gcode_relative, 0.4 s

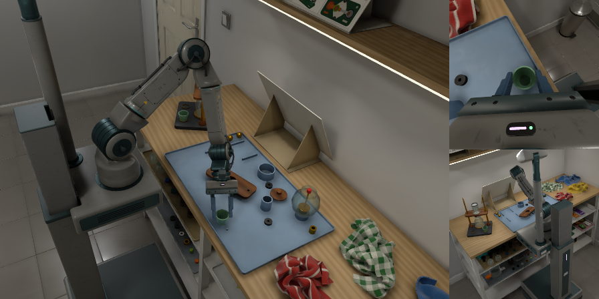R 335 -268 49, -27 -62 -74, -92 40 0, 48. Base. Camera -140 -964 1024, 43 65 -63, 86 -51 7

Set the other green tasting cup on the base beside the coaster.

G91 G1 X3.5 Y24.3 Z49.0 A0.0 B0.0 C2.0 S42.2
